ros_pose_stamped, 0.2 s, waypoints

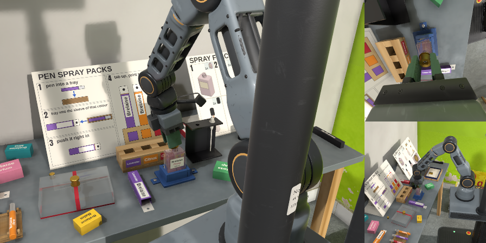R 451 -65 129, -3 -22 -97, -98 18 -1, 24. Base. Camera -219 390 586, 72 -53 -44, -58 -81 1
pose: {position: {x: 0.4505, y: -0.0647, z: 0.1292}, orientation: {x: 0.636, y: -0.764, z: 0.076, w: 0.082}}
gripper: {position: 0.0238}
base: {forward: 0.0000, left: 0.0000, turn_left: 0.000}

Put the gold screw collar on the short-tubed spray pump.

pose: {position: {x: 0.4497, y: -0.0682, z: 0.1272}, orientation: {x: 0.637, y: -0.766, z: 0.057, w: 0.064}}
gripper: {position: 0.0000}
base: {forward: 0.0002, left: 0.0000, turn_left: 0.000}
